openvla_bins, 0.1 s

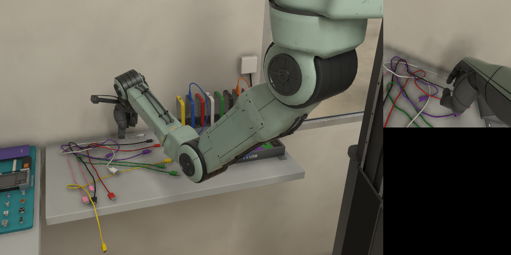R -230 23 1456, -11 88 46, -9 -47 88, 6, tips 22 39 129, 24 74 131, 8 53 89, -13 49 79. Camera 1612, -1 -88 -47

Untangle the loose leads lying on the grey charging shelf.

128 128 128 127 128 127 13 128 128 128 128 128 128 128 128 128 128 128 128
